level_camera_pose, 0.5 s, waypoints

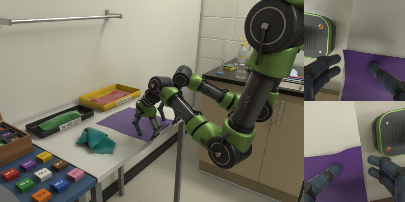R 95 530 1101, 5 100 -3, 77 -6 -64, 46, tips 0 -32 146, 12 31 147, -12 31 146. L -10 530 950, 4 100 -3, -87 5 50, 48, tips 0 33 146, 12 -32 147, -12 -31 147. Base. Camera 549, 1 37 93, 100 -2 0
R524632525505600497577494436046t500500500i500500500m500500500 L498632487504600497413505550048t500500500i500500500m500500500 B500500500

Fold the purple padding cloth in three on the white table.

R525631524503600498577496436065t500491500i500509500m500509500 L499631487503600498413504550064t500508500i500491500m500491500
